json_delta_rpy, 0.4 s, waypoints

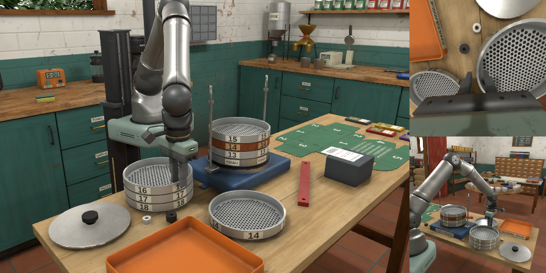R 453 -353 91, 0 0 -100, -97 25 0, 26. Base. Camera 961 -1010 512, -51 79 -34, 84 54 0

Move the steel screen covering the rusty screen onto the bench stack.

{"arm": {"position": {"x": 16.1, "y": 34.9, "z": 121.9}}, "base": {"forward": 0.0, "left": -0.2, "turn_left": 0.0}}
